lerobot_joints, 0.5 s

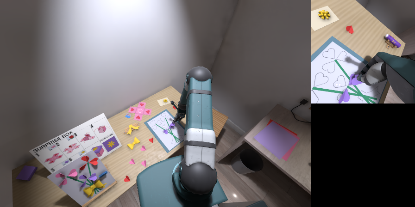R joints 23 62 102 14 53, 490 -144 60, -11 57 -81, 21 -79 -58, 0, tips 15 41 124, 16 52 126, 7 44 63. Torso joints 818. Base. Camera 13 152 962, 61 -17 -78, -28 -96 0
{"j1.pos": 23.1, "j2.pos": 62.1, "j3.pos": 102.0, "j4.pos": 13.7, "j5.pos": 53.4, "grip.pos": 0, "thumb_x.pos": 15.1, "thumb_y.pos": 40.7, "thumb_z.pos": 124.0, "index_x.pos": 16.5, "index_y.pos": 52.0, "index_z.pos": 125.7, "middle_x.pos": 6.6, "middle_y.pos": 44.2, "middle_z.pos": 63.2, "t1.pos": 817.9, "forward.pos": 0.0, "left.pos": 0.0, "turn_left.pos": 0.0}

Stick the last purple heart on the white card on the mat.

{"j1.pos": 15.8, "j2.pos": 62.2, "j3.pos": 102.9, "j4.pos": 11.9, "j5.pos": 62.2, "grip.pos": 0, "thumb_x.pos": 15.9, "thumb_y.pos": 48.1, "thumb_z.pos": 121.9, "index_x.pos": 17.5, "index_y.pos": 44.6, "index_z.pos": 123.2, "middle_x.pos": 6.6, "middle_y.pos": 44.6, "middle_z.pos": 62.4, "t1.pos": 817.9, "forward.pos": 0.0, "left.pos": 0.0, "turn_left.pos": 0.0}
